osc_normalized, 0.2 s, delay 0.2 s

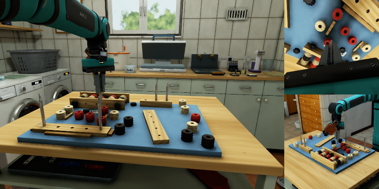R 632 -16 1012, 0 -1 -100, -67 74 -1, 9. Camera -37 -218 1180, 96 6 -26, 6 -100 0

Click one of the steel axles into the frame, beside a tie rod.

[-0.225, 0.194, -0.041, 0.000, 0.000, 0.000, 0.99]
